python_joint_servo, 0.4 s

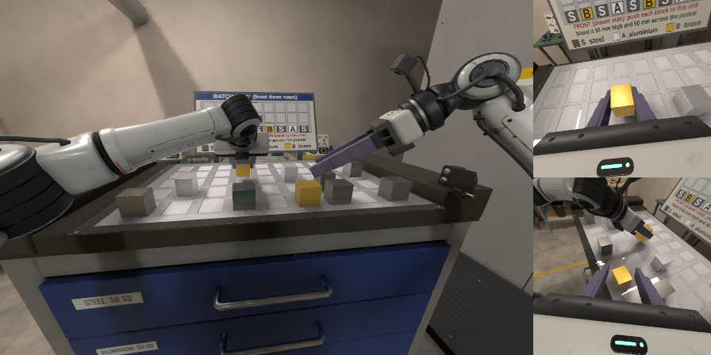R joints 91 39 -45 84 -75 84 -18, 549 -103 343, 31 76 -57, 93 -38 0, 60. L joints 111 13 -88 67 -124 78 64, 725 94 299, 82 13 -56, 15 -99 0, 42. Torso joints 386. Base. Head 2 19. Camera 164 3 448, 94 3 -33, 3 -100 0
right.servo_j([1.590, 0.687, -0.783, 1.461, -1.303, 1.462, -0.308])
right.gripper.move(0.060)
left.servo_j([1.934, 0.229, -1.544, 1.173, -2.158, 1.363, 1.125])
left.gripper.move(0.042)
torso.move(0.386)
base.move(0.000, 0.000, 0.000)
head.move(0.028, 0.331)

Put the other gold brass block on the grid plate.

right.servo_j([1.590, 0.689, -0.782, 1.469, -1.303, 1.461, -0.303])
left.servo_j([1.952, 0.271, -1.521, 1.221, -2.131, 1.360, 1.085])
left.gripper.move(0.032)
head.move(0.026, 0.332)
